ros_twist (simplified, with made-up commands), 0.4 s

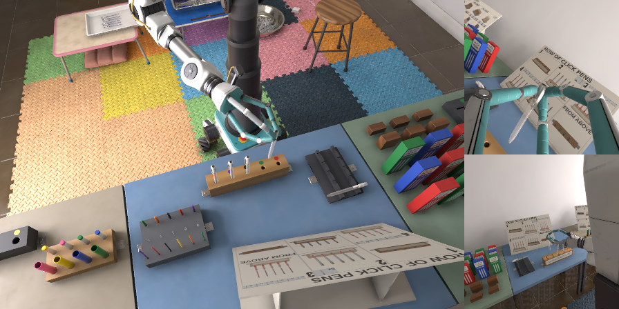R 476 -155 972, 95 31 -5, 31 -95 5, 5, tips 0 -13 199, 6 5 198, -4 5 198. Camera 827 -406 1556, -50 20 -84, 43 90 -4

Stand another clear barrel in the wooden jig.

twist: {linear: {x: -0.008, y: -0.028, z: -0.063}, angular: {x: 0.03, y: -0.02, z: -0.01}}
gripper: {position: 0.000}
thumb: {thumb_x: 0.000, thumb_y: 0.000, thumb_z: 0.000}
index: {index_x: 0.000, index_y: 0.000, index_z: 0.000}
middle: {middle_x: 0.000, middle_y: 0.000, middle_z: 0.000}
